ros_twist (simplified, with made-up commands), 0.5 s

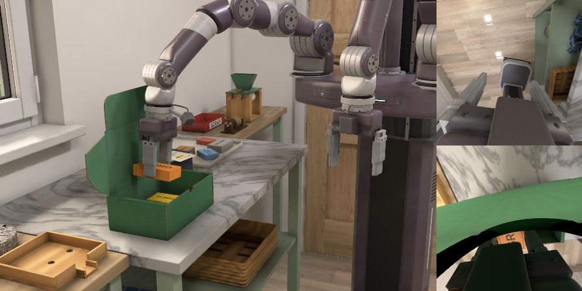R 624 -249 126, 10 -1 -99, -95 -30 -9, 55. L 389 141 154, 0 0 -100, 0 -100 0, 94. Base. Camera 1400 679 503, -70 -66 -26, -68 73 -2

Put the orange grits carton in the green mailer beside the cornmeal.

right_twist: {linear: {x: 0.030, y: 0.000, z: -0.007}, angular: {x: 0.00, y: 0.00, z: 0.00}}
right_gripper: {position: 0.053}
left_twist: {linear: {x: 0.000, y: 0.000, z: 0.000}, angular: {x: 0.00, y: 0.00, z: 0.00}}
left_gripper: {position: 0.094}
cmd_vel: {linear: {x: 0.000, y: 0.000}, angular: {z: 0.000}}
